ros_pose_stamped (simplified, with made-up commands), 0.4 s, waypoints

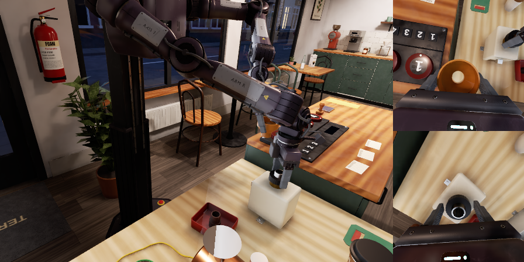R 628 -86 152, 0 0 -100, 49 -87 0, 72. L 526 130 219, 38 -8 -92, -19 -98 0, 84. Base. Camera 680 -749 595, -43 79 -44, 86 50 5
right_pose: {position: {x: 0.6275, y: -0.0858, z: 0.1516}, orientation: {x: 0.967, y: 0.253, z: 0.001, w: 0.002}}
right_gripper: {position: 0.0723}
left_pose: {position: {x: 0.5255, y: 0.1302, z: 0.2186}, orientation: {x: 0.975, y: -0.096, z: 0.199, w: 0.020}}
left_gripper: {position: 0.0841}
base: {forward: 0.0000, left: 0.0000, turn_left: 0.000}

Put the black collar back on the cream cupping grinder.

right_pose: {position: {x: 0.6269, y: -0.0859, z: 0.1507}, orientation: {x: 0.942, y: 0.336, z: 0.000, w: 0.002}}
left_pose: {position: {x: 0.5255, y: 0.1302, z: 0.2185}, orientation: {x: 0.975, y: -0.096, z: 0.199, w: 0.020}}
left_gripper: {position: 0.0781}
